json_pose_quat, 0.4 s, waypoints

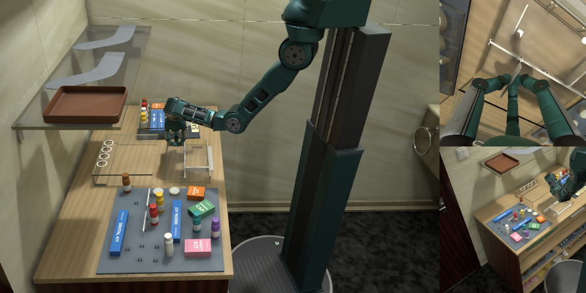R 411 -354 71, -3 -7 -100, 20 98 -7, 0, tips 0 -12 153, 6 3 152, -6 3 150. Base. Camera 626 1016 1014, -24 -79 -57, -96 26 4
{"arm": {"position": [0.411, -0.354, 0.071], "rotation": [0.011, -0.100, -0.994, 0.036], "gripper": 0.000, "thumb": [0.000, -0.012, 0.153], "index": [0.006, 0.003, 0.152], "middle": [-0.006, 0.003, 0.150]}, "base": [0.000, 0.000, 0.000]}

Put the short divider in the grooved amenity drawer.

{"arm": {"position": [0.411, -0.354, 0.061], "rotation": [0.016, -0.097, -0.994, 0.038], "gripper": 0.005, "thumb": [0.000, 0.005, 0.143], "index": [-0.012, -0.007, 0.138], "middle": [0.010, -0.006, 0.139]}}
